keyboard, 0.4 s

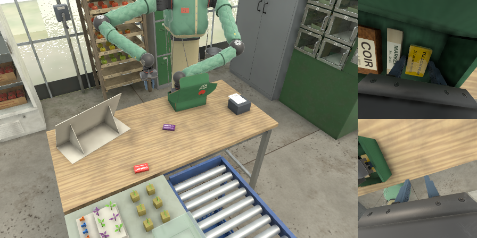R -204 974 1552, 0 100 0, -93 0 -38, 37. L 2 1117 1573, 0 100 0, -92 0 -38, 57. Base. Camera 1135, 0 63 78, 100 0 0

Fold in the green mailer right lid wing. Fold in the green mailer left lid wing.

R> d8 r10 s24 i1 q11 l3 z7 L> r40
